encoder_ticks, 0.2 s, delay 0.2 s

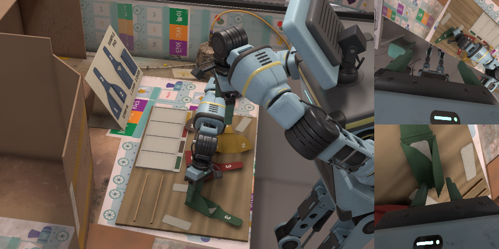R joints 83 30 -100 96 58 -55 -60, 475 -77 803, 22 25 -94, 66 68 33, 45. L joints 146 17 -93 77 -54 106 -116, 433 69 1325, 0 0 -100, 0 -100 0, 110. Torso joints 482. Base. Camera 735 1190 2251, -13 -75 -65, -99 16 3
2996,2392,916,3145,2710,1426,1361,45,3704,2240,988,2924,1433,3254,733,110,482,0,0,2048

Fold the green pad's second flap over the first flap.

2958,2445,912,3189,2600,1523,1410,30,3704,2238,988,2920,1432,3256,732,110,482,0,0,2048
